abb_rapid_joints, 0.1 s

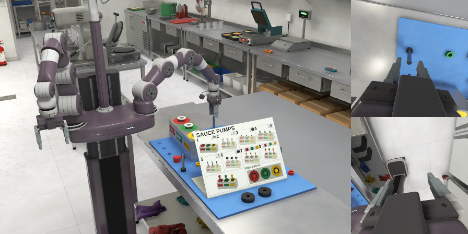R joints 22 8 3 116 0 54 -22, 359 -311 345, 0 0 -100, 0 -100 0, 94. L joints 107 53 15 68 0 44 -19, -91 668 124, 0 0 -100, 100 -3 0, 44. Torso joints 874. Base. Camera 1902 -414 1023, -86 36 -37, 40 92 -4
T_ROB_R: MoveAbsJ [22.4,7.9,2.9,115.8,0.0,53.5,-22.4], vmax, fine, tool0;
T_ROB_R: g_MoveTo 94.0;
T_ROB_L: MoveAbsJ [107.5,53.1,14.7,68.0,-0.1,43.9,-19.3], vmax, fine, tool0;
T_ROB_L: g_MoveTo 43.7;
Set_torso [873.9];
Set_base [0.0,0.0,0.0];

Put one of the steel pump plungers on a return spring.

T_ROB_R: MoveAbsJ [22.5,7.9,2.9,115.8,0.0,53.5,-22.5], vmax, fine, tool0;
T_ROB_L: MoveAbsJ [107.4,55.1,15.3,67.1,-0.1,42.0,-19.2], vmax, fine, tool0;
Set_base [-0.1,0.0,0.0];
